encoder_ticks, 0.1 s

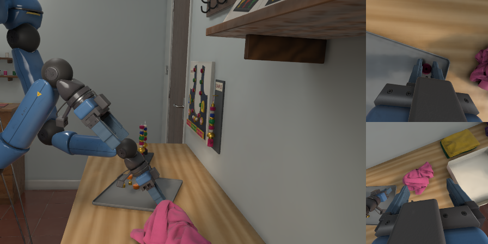R joints 3 10 138 2 -103 -1, 536 -230 316, 70 0 -71, 0 -100 0, 94. L joints -17 13 80 -12 -60 21, 626 96 25, 57 2 -82, 3 -100 0, 25. Torso joints 711. Camera 720 -1113 515, -2 99 -16, 100 3 5
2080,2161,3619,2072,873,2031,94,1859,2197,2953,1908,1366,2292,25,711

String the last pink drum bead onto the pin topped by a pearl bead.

2080,2161,3619,2072,873,2031,94,1862,2193,3000,1915,1324,2278,0,711
